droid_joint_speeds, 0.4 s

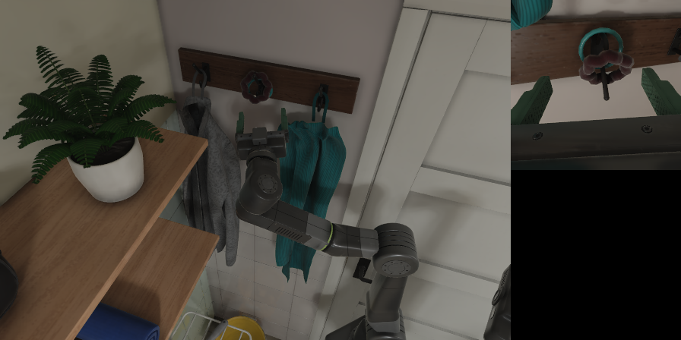R joints -56 18 48 -97 79 58, 479 243 1744, 88 -44 18, 47 87 -15, 95. Torso joints 536. Camera -175 576 2275, 64 -31 -70, -43 -90 0

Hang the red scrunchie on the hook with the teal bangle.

[-0.05, -0.05, 0.12, -0.03, 0.05, 0.06, 0.13, 0.000]
